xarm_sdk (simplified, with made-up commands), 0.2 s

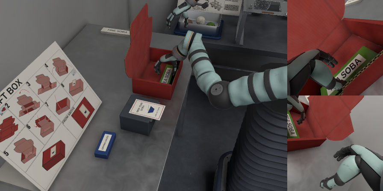R 559 -297 940, 2 3 -100, 91 42 3, 65, tips 13 0 104, 18 78 105, 3 78 105. L 554 -48 843, 1 0 -100, -100 1 -1, 49, tips 13 -8 105, 17 -70 106, 3 -70 106. Base. Camera 366 887 1556, 22 -71 -67, -96 -29 -1
right.set_servo_cartesian([559.4, -297.5, 939.8, 178.1, -0.9, 115.1])
right.set_gripper_position(687)
right.move_thumb(12.8, 0.2, 104.5)
right.move_index(17.7, 78.0, 105.0)
right.move_middle(3.1, 77.8, 105.0)
left.set_servo_cartesian([553.6, -47.5, 843.1, -179.7, 0.0, -90.4])
left.set_gripper_position(514)
left.move_thumb(12.6, -8.5, 104.7)
left.move_index(17.4, -69.5, 105.7)
left.move_middle(3.0, -70.1, 105.8)
base.move(0.0, 0.0, 0.0)

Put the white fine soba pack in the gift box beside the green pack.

right.set_servo_cartesian([566.4, -305.8, 936.1, 176.6, -2.2, 106.6])
right.set_gripper_position(690)
right.move_thumb(13.2, 0.5, 104.5)
right.move_index(17.7, 77.3, 104.9)
right.move_middle(3.1, 78.0, 105.0)
left.set_servo_cartesian([562.5, -48.0, 878.8, -179.7, 0.0, -90.4])
left.move_thumb(12.6, -8.7, 104.7)
left.move_index(17.3, -69.7, 105.7)
left.move_middle(3.0, -69.8, 105.8)
